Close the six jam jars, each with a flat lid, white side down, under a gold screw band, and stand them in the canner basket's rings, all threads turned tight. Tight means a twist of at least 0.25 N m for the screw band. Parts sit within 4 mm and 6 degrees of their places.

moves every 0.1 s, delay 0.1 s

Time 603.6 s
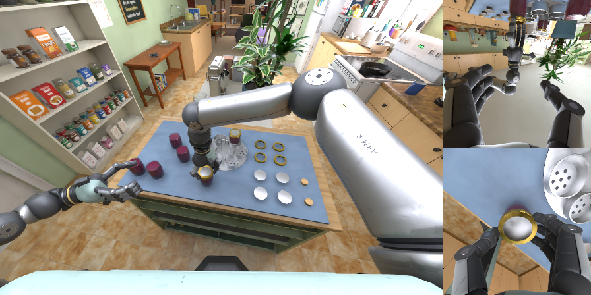C548 R486634339500600501588500548061t500461645i523535646m500540646r477531646e552535319 L432601316591500540460500591084t500551645i523450647m500450647r477450647e359549221

R501502500500555500500e496502500
R501502501500556500500e496503500
R502502500500555500500e497503500
R502502500500555500500e497504500
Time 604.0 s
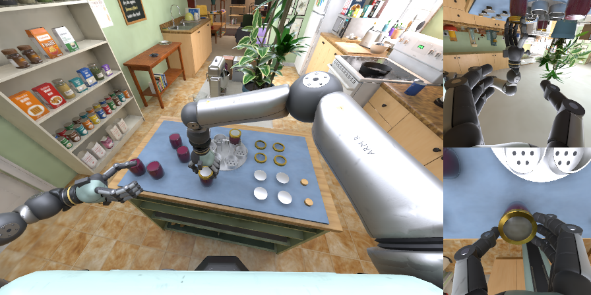C548 R486634340500600500595500470061t500461645i523535646m500540646r477531646e551536319 L432602316591500540460500591084t500551645i523450647m500450647r477450647e359549222

R503502501500555500500e496499499
R503502500500556500500e498502500
R503502500500555500500e498502500
R502502499500556500500
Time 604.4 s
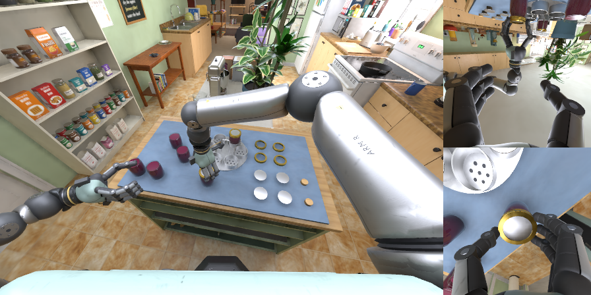C548 R486634340500600499543499410061t500461645i523535646m500540646r477531645e551535319 L432602316591500540460500591084t500551645i523450647m500450647r477450647e359549221

R503502499500555500500e498503500
R503502499500555500500e500500500
R503502498500555500500e499501500
R503502497500555500500t500513498i500494499m500489499r500498500e501505501
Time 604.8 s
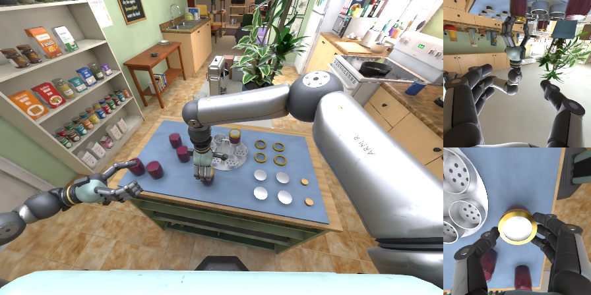C548 R487634341500600499464499407061t500461645i523535646m500540646r477531645e552535319 L432601316591500540460500591084t500551645i523450647m500450647r477450647e359549221

R502502497500555500500t500504500i500498500m500496500r500499500e501505501
R502502497501556500500t500501500i500499500m500499500r500499500e501505501
R502502498501555500500t500501500i500499500m500499500r500499500e499501500
R502502498500555500500i500499500m500499500r500499500e499502500
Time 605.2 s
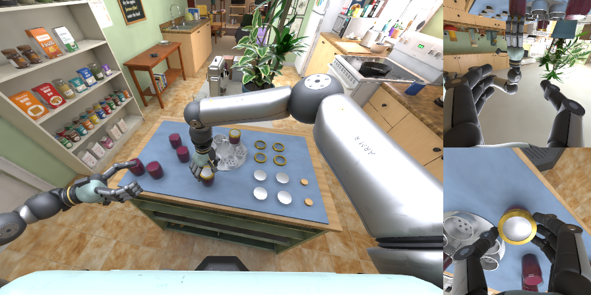C548 R487635341500600499408499461064t500459645i523535646m500540646r477531646e553536319 L432602316591500540460500591084t500551645i523450647m500450647r477450647e359549221

R502502497500555500500t500504500r500500501e500501500
R502502497500554500500t500507499i500498500m500497500r500499501e499502500
R501501497500555500500t500511499i500496500m500495500r500497500e500500500
R501501497500555501500t500511499r500496500e499500500
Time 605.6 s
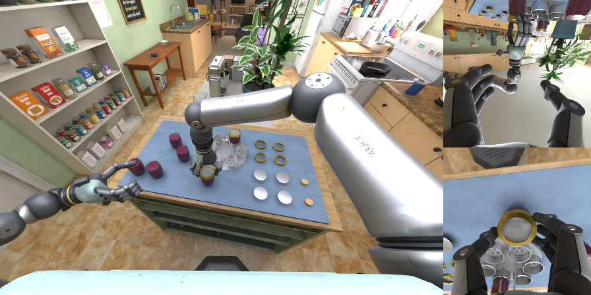C548 R488635340500600499408500540063t500460645i523535646m500540646r477531646e553536319 L432601316591500540460500591084t500551645i523450647m500450647r477450647e359549221

R500502497501555500500t500510499e501504501
R500503497501553500500t500512499i500495500m500494500r500495500
R500503498500541500500t500520496i500490498m500489499r500491498e499510501
R500503498500528500500t500528493i500486497m500485498r500487497
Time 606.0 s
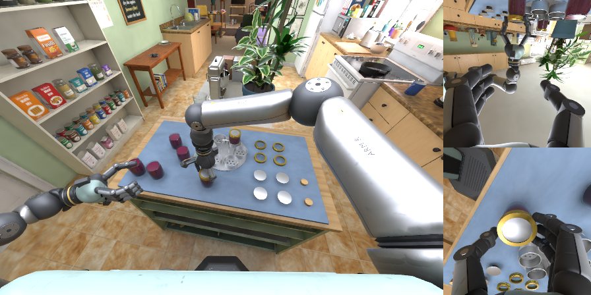C548 R487636340499600500458500591062t500460645i523534646m500540646r477530646e554539320 L432602316591500540460500591084t500551645i523450647m500450647r477450647e359549222

R500503499500515500500t500529493
Ri500486498m500484498r500487497
hold
hold
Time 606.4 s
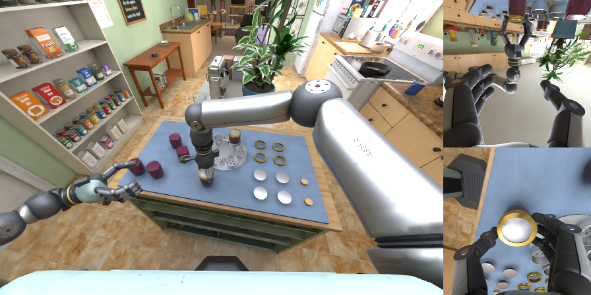C548 R487636340499600500470500595061t500461645i523533646m500539646r477529646e554539320 L432601316591500540460500591084t500551645i523450647m500450647r477450647e359549222

R501496499500488500500
R501489499500474500500
R502480500500462500500
R503472500500454501500e500471495
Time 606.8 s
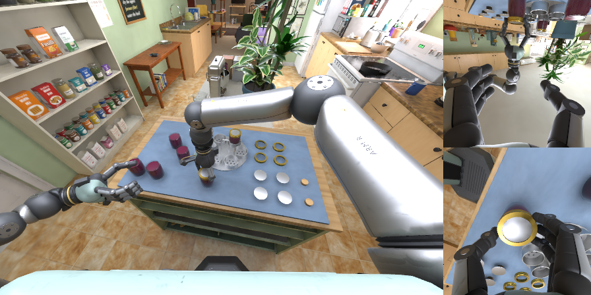C548 R488632339500600500440500580060t500461645i523534647m500539647r477529646e554535319 L432601316591500540460500591084t500551645i523450647m500450647r477450647e359549221

R506470501500451501500i500484497e501469494
R509471503500450500500e501471493
R510473505500450500500e501472492
R510474505499450500500e501472491 L502500500
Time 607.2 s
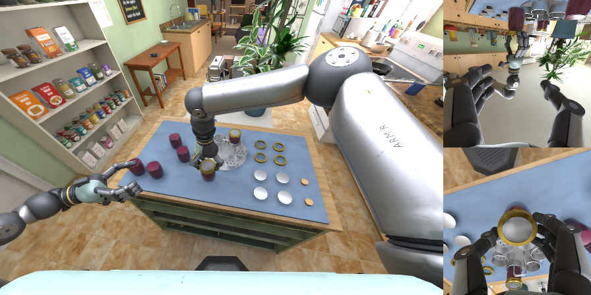C548 R490621341499600500402499518060t500461645i523534647m500539647r477530646e556522316 L432601316591500540460500591084t500551645i523450647m500450647r477450647e359549221

R510474505499450500500e500472490 L507499502
R510473505500449500500e500472489 L515499505
R510473504500450500500e500473488 L527499510
R511474504500450500500e499474487 L538499516
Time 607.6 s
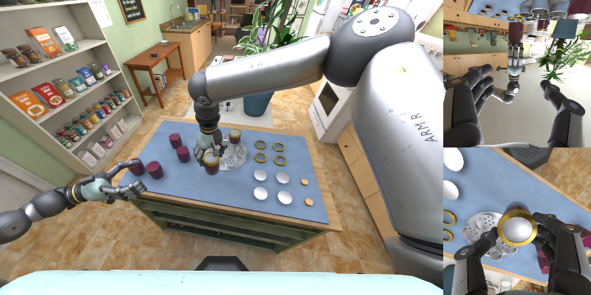C548 R494610343500600499416499446060t500461645i523534647m500539647r477530646e557510311 L438602319591500540460500591084t500551645i523450647m500450647r477450647e358550225

R510474505500449500500e498474485 L547499520
R510474505500450500500e497475484 L550498522
R510475504500450500500e497476484 L550498521
R510474504500450500500e496476483 L550498521
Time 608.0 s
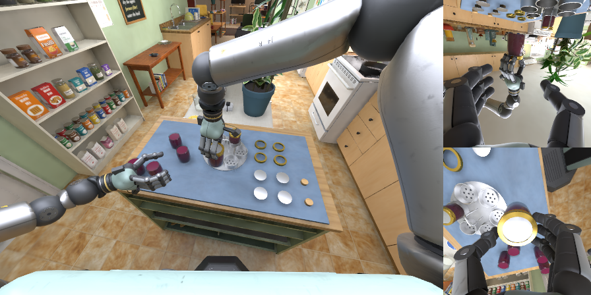C548 R498600346500600499475499403060t500461645i523534647m500539647r477530646e557499304 L458601327592500540460500592084t500551645i523450647m500450647r477450647e358554243

R510473504500449500500e495477482 L550499521
R511474504500450500500e494478482 L551499521
R510478504500456500500e495482484 L550499521
R508480503500462500500e497488489 L550498522
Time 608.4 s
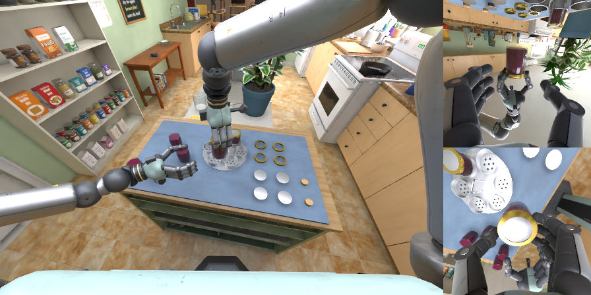C548 R502590348501600500545499411060t500461645i523534647m500539647r477530646e556489297 L480601337592500540460501592084t500551645i523450647m500450647r477450647e364558266

R506486501500474500500e500496496 L549498521
R504491500500485500500 L548498520501500500500t500497500i500501500m500501500r500501500
R502495499500494500500 L540499517t500493500i500504500m500504500r500504500
R501497499 L530499513t500490500i500507500m500508500r500508500
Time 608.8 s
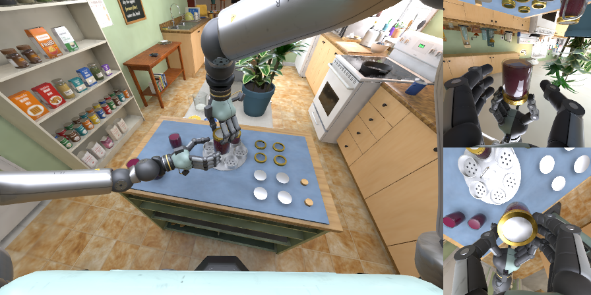C548 R503586348501600500568499426060t500461645i523534647m500539647r477530646e556487294 L499600345592500540460500592081t500549645i523451647m500451647r477451647e374563285

L519498507t500490500i500510500m500510500r500511500
R501498498500500500500 L510499502i500511500m500511500r500511500
L504499500t500495500i500504500m500505500r500505500
L502499499t500501500i500505500m500500499r500500499
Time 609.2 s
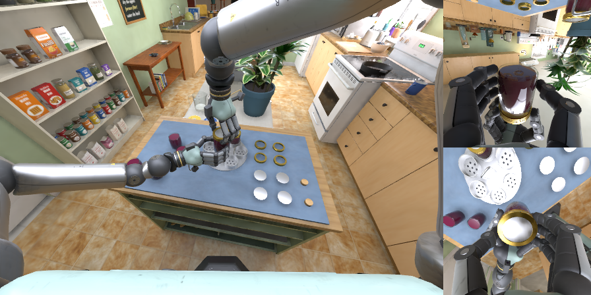C548 R503586349501600500568499426060t500461645i523534647m500539647r477530646e556487295 L505600347592500540460500592063t500542645i523460647m500461647r477461647e378565289

Lt500491499i500504499m500504499r500504499
Lt500480497i500509499m500510499r500510499
Lt500471493i500514498m500515498r500515498
R501498498 Lt500473493i500514498
R501498498500502500500 Li500515498m500515498r500516498
R501498499500512500500 Lt500476494r500515498
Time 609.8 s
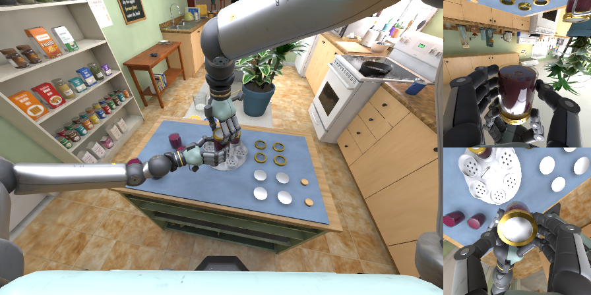C548 R503586348501600499567499426060t500461645i523534647m500539647r477530646e556487295 L505600348592500540460500592060t500539645i523461647m500461646r477461646e378565289

R501499499500524500500 Lt500478495i500514498m500514498
R501500500500539500500 Lt500479495i500513498r500514498
R501500500500551500500 Lm500513498
R502500500500556500500 Lt500479496r500513499
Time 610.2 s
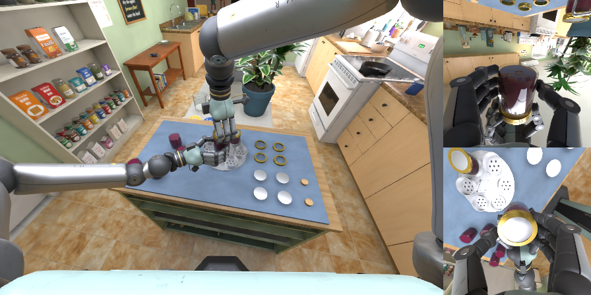C548 R503587349501600499520499402060t500461645i523534647m500539647r477530646e558491299 L505600348592500540460500592060t500539645i523461647m500462646r477462646e378565289

R502500500500558500500 Lm500512499
R502500499500557500500e505514511
R503500499500557500500
R503500499500557500500
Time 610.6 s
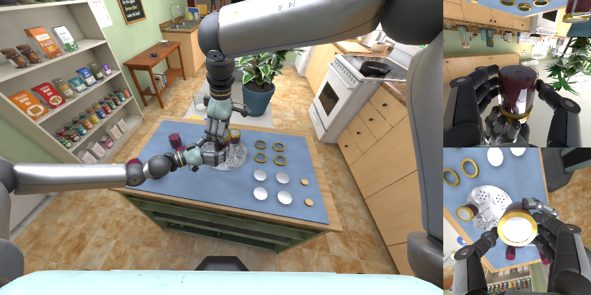C548 R504587350500600499439499421060t500461645i523534647m500539647r477530646e562497303 L505600347592500540460500592060t500539645i523461647m500461646r477462647e378565289

R503500499500558499500e502509507
R503500498500557499500e500504503
R503500498501556499500e501501500
R503500497501549500500e502503501
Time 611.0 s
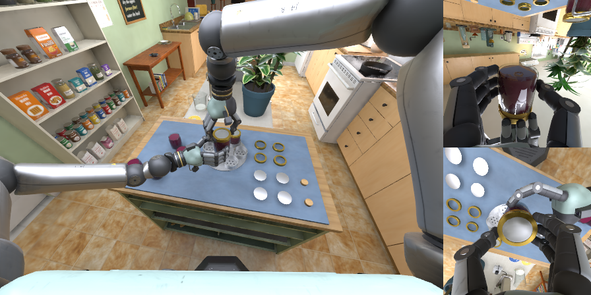C548 R504587350500600499400499493060t500461645i523534647m500540647r477530646e564499305 L505601347592500540460500592060t500539645i523461647m500461646r477462647e378565289

R503500497500540500500e501502501
R503500498500529500500e498499500
R502500498500519500500
R501500498500515500500
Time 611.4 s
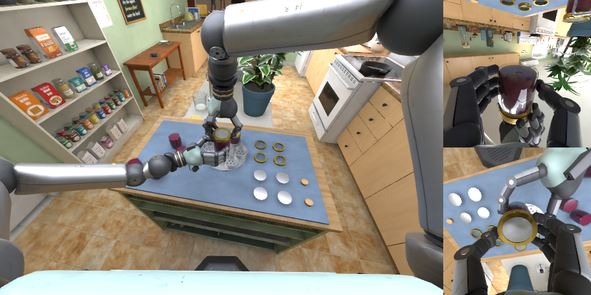C548 R505587350499600499408499538060t500461645i523534647m500540647r477530646e565499305 L505601347592500540460500592060t500539645i523461647m500461647r477462647e378565289

R501500498500514500500
R502500498500514500500i500484496r500486496
R502500498500514499500e498502501
R502500498500514499500e496498498
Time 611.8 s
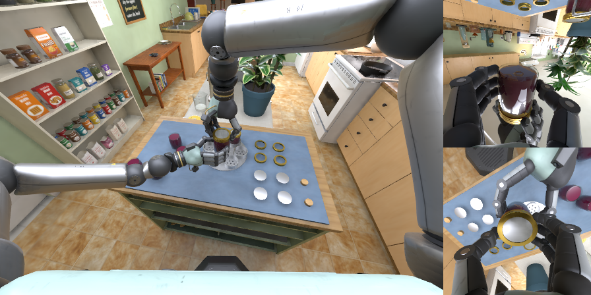C548 R505587350499600499418500557060t500461645i523534646m500539647r477530646e565500306 L505601347592500540460500592060t500539645i523461647m500461647r477462647e378565289

R502500497500514500500e496496497
R502500497500514500500
R502499498500514500500
R502500498500514500500
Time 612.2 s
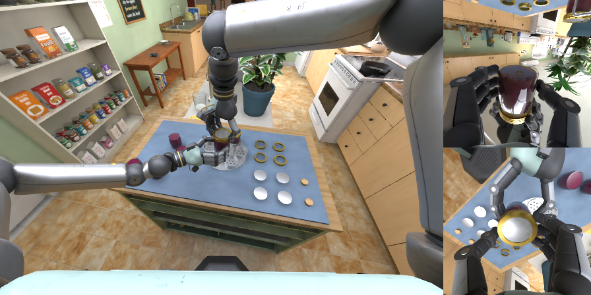C548 R505587349499600500431500573060t500462645i523534646m500539647r477530646e566499305 L505600347592500540460500592060t500539645i523461647m500461646r477462647e378565289

R502500498500513500500
R502500498500510499500
R501498498500496500500 L501499499500500500500
Li500511499
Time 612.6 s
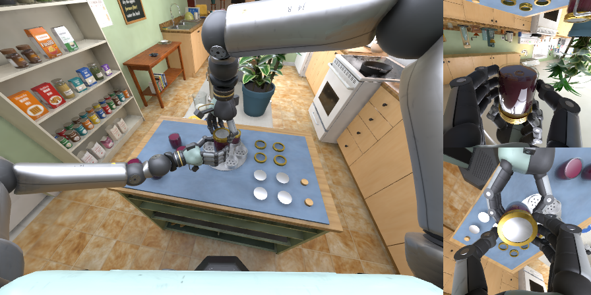C548 R505587349499600500437499578060t500462645i523534646m500540647r477530646e566500305 L505600347592500538462500592060t500540645i523462646m500462646r477462647e378564289

hold
hold
hold
L500499498t500488498i500506499m500506499r500507499
Lt500499500i500501500m500501500r500501500
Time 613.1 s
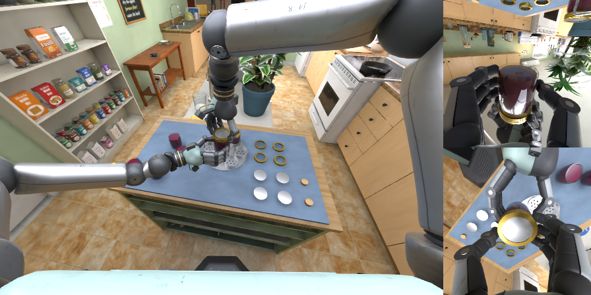C548 R505587349499600500435499576060t500461645i523534646m500540647r477530646e566500305 L505600347592500539461500592060t500539645i523461647m500462647r477462647e378565289

L500499498t500501500i500499500m500499500r500499500
L499499498
L495499496t500501500i500499500m500499500r500499500
R502499500 L489499493i500499500m500499500
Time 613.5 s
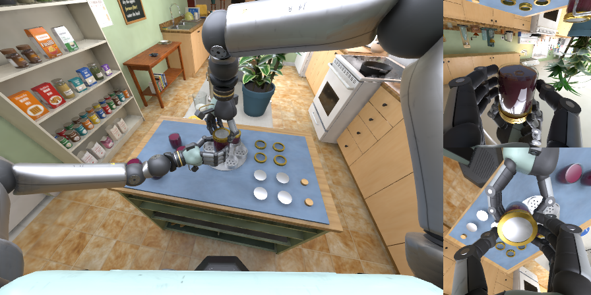C548 R505587349499600500435499576060t500461645i523534646m500540647r477530646e566500305 L504600347592500539461500592064t500541645i523459647m500460647r477460647e377564288

R504502504500496500500 L479500488t500504500i500496500m500496500r500496500
R507507510500491500500 L470500484t500508500i500493500m500493500r500493500
R513516520500482500500 L461500480t500510500i500491500m500491500r500491500
R518525530501475499500 L456500478i500494500
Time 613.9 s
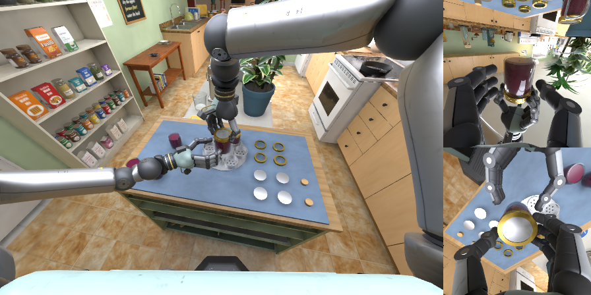C548 R507590353499600499428500570060t500461645i523534646m500539647r477529646e565502307 L493600343592500539461500592073t500545645i523455647m500455647r477455647e369562277

R521530536501471499500e487515509 L454501477500499500500
R520528535501471500500e486516509 L454500477
R517522527501476500500e490517509 L454499477
R513515519501483500500e493518509 L453499477
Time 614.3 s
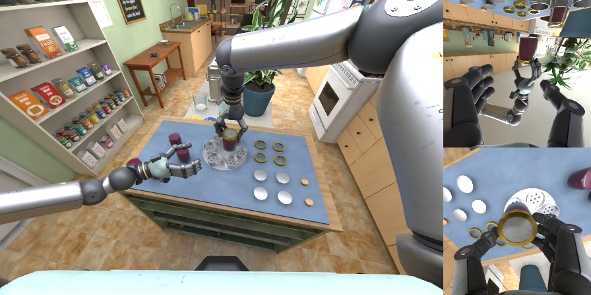C548 R515603368500600499406500535060t500461645i523534646m500539647r477529646e561509310 L473601334591500540460500591084t500551645i523451647m500450647r477451647e360557255

R508508510501490500500e496514507 L453499477
R504503504501495500500e497509504 L454499477500500500500
L454499477
R501498499 L455499478
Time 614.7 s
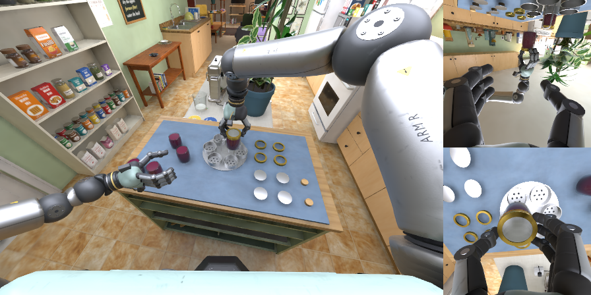C548 R518607373500600500403500522060t500461645i523534646m500539647r477529646e561513312 L452601325591500541459500591084t500552645i523451647m500450647r477451647e357552234

R501498498500500500500 L460499480500500500500
L466499483e503496473
L476499488
L486499493
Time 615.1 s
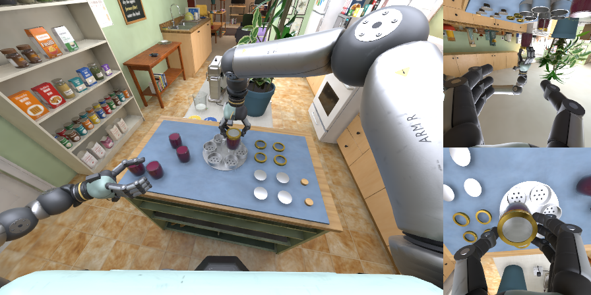C548 R518607373500600500402500522060t500461645i523534646m500539647r477529646e561513313 L435601318591500541459500591084t500552645i523451647m500450647r477451647e359550222

L494500496
hold
hold
hold
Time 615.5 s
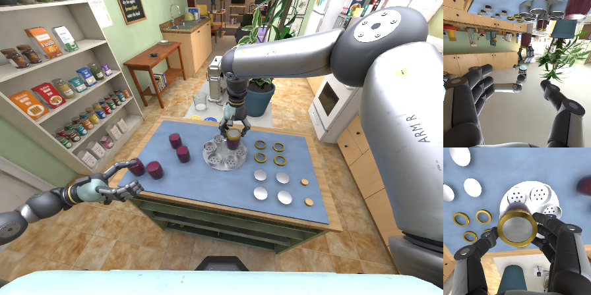C548 R518607373500600500402500522060t500461645i523534646m500539647r477529646e561513313 L432601317591500541459500591084t500552645i523451647m500450647r477451647e359549221

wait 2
R501502494
R500508490
R499519486499500501500
R499529485
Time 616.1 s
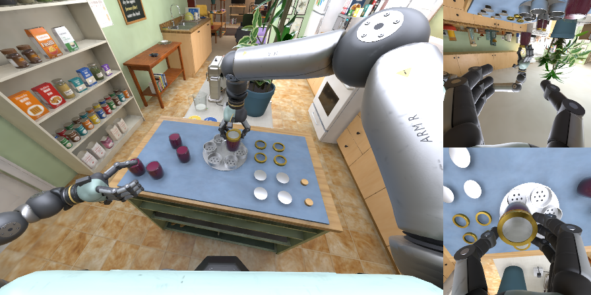C548 R517610370500600500402500522060t500461645i523534646m500539647r477529646e563515314 L432601317591500541459500591084t500552645i523451647m500450647r477451647e359549221

R500536490499500501500
R501538496
R501536498
R501530499t500521496i500488498m500488499r500489498
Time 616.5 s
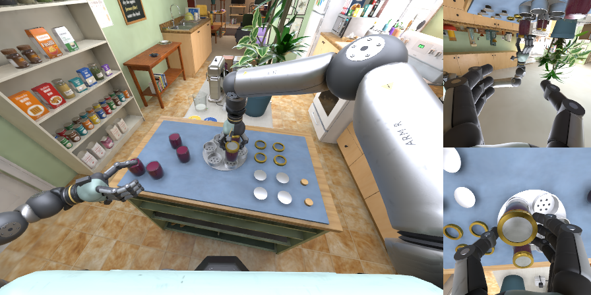C548 R517627367499600498402499522060t500461645i523534646m500539647r477529646e564525317 L432601317591500541459500591084t500552645i523451647m500450647r477451647e359549221

R501519498t500507499i500496499m500496499r500496499
R501510498t500499500i500501500m500501500r500501500
R501503498
Ri500501500m500501500r500501500e500506501
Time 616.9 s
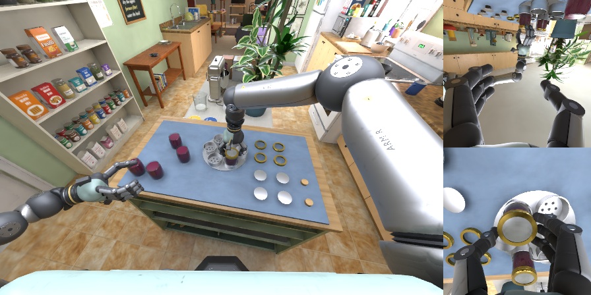C548 R517635367499600498403499522064t500459645i523536646m500541647r477531646e564529318 L432601317591500541459500591084t500552645i523451647m500450647r477451647e359549221

R501499499t500499500i500501500m500501500r500501500
Rt500498500i500503500m500503500r500503500
Rt500494500i500509500m500506500r500510500
Rt500491500i500511500m500507500r500514500
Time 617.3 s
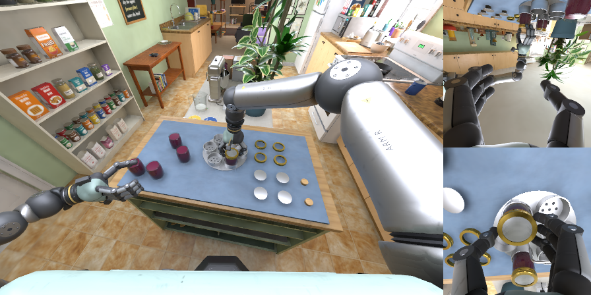C548 R517635368499600499403499522069t500457645i523539646m500544647r477534646e564530318 L432601317591500541459500591084t500552645i523451647m500450647r477451647e359549221

Rt500494500i500508500m500505500
Rt500498500i500503500m500501500r500507500
Rm500499500
R502493498m500498500
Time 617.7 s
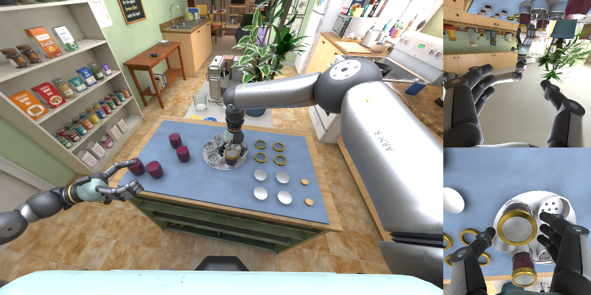C548 R517635367499600499403499522078t500452645i523546647m500548647r477545646e565530318 L432601317591500541459500591084t500552645i523451647m500450647r477451647e359549221

R502486498500499500500t500501500i500499500m500499500r500498500
R505480495t500503500i500497500m500496500
R511477490500499500500t500504500i500498500m500498500
R522481482500498500500t500499500i500499500m500499500
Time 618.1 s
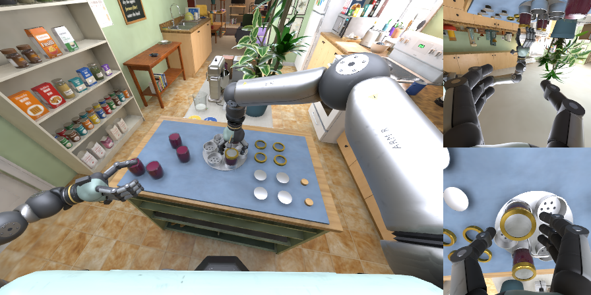C548 R518629366499600499402499521075t500453645i523545647m500545647r477544646e568525317 L433601317591500541459500591084t500552645i523451647m500450647r477451647e359549221

R532489473500498500500t500501500m500499500
R539498466500498501500t500507500i500495500m500496500r500495500
R541504464500497501500t500501500i500499500m500499500r500499500
R542510464500497500500m500499500e543496485
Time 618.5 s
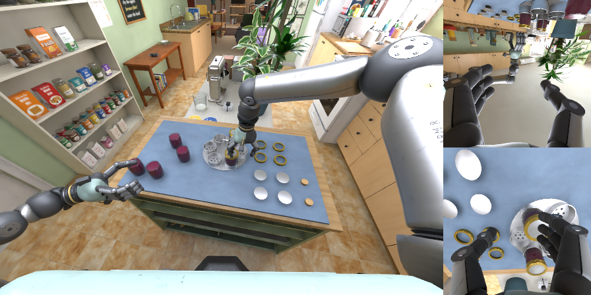C548 R531625355498600499402498518069t500456645i523542647m500543647r477542646e588521312 L433601317591500541459500591084t500552645i523451647m500450647r477451647e359549221

R542512464500498500500t500498500
R541513464500498500500
R541514464500497500500e545515481
R541515464500497500500e544519479
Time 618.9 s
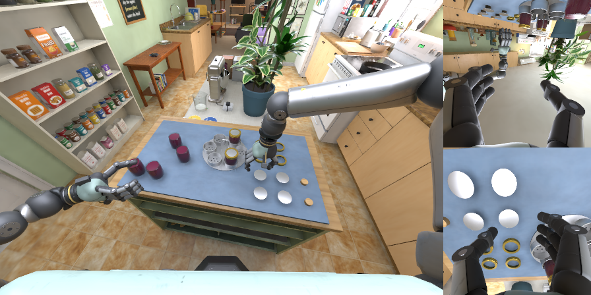C548 R549631339498600500401498514070t500456645i523543647m500543647r477542646e607523303 L432601317591500541459500591084t500552645i523451647m500450647r477451647e359549222

R541516465500498500500e545524475
R539517467500498500500e541524473
R536517468500498500500e536526472
R529515474500498500500e529521475
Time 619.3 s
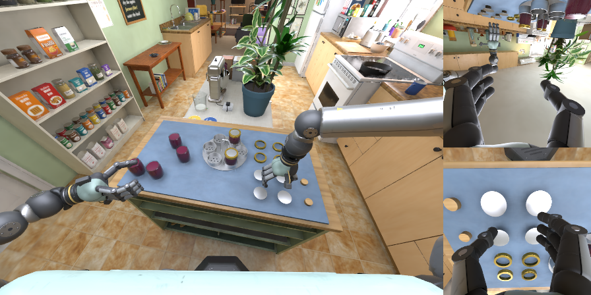C548 R565638325498600500401498511070t500456645i523543647m500543647r477543646e625533291 L432601317591500541459500591084t500552645i523451647m500450647r477451647e358549222

R520513482500498500500e518514483
R511509490e508508492
R505505496
R502502498 L500499499
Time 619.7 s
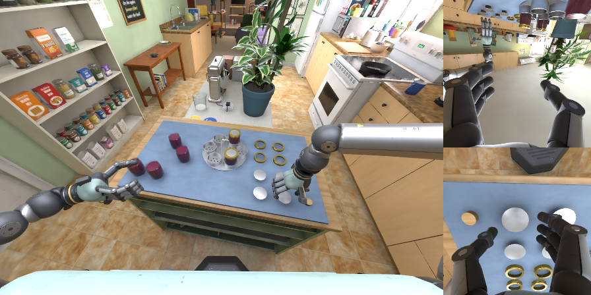C548 R572643319498600501400498508070t500456645i523543647m500543647r477543646e631537286 L432601317591500541459500591084t500552645i523451647m500450647r477451647e358549222

hold
hold
hold
hold
hold
